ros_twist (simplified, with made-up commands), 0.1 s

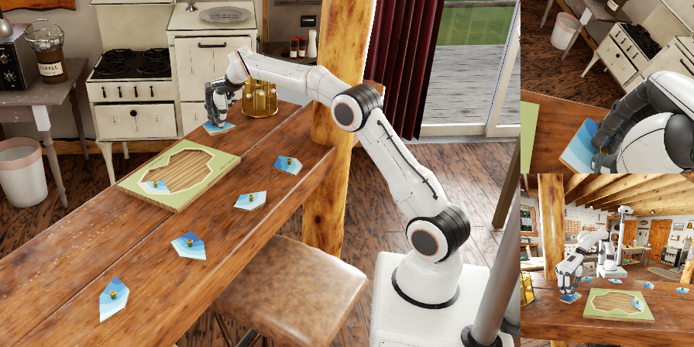R 755 -455 75, 3 -3 -100, 71 -70 4, 4, tips 22 54 176, 34 79 178, 9 78 178, -14 58 85, -30 58 76. Base. Camera 249 1023 895, 20 -81 -55, -97 -23 0

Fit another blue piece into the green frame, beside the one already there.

twist: {linear: {x: 0.024, y: 0.263, z: 0.073}, angular: {x: 0.00, y: 0.00, z: 0.00}}
gripper: {position: 0.000}
thumb: {thumb_x: 0.005, thumb_y: 0.013, thumb_z: -0.010}
index: {index_x: 0.000, index_y: 0.000, index_z: 0.000}
middle: {middle_x: 0.000, middle_y: 0.000, middle_z: 0.000}
ring: {ring_x: 0.000, ring_y: 0.000, ring_z: 0.000}
little: {little_x: -0.002, little_y: 0.007, little_z: -0.019}
cmd_vel: {linear: {x: 0.000, y: 0.000}, angular: {z: 0.00}}
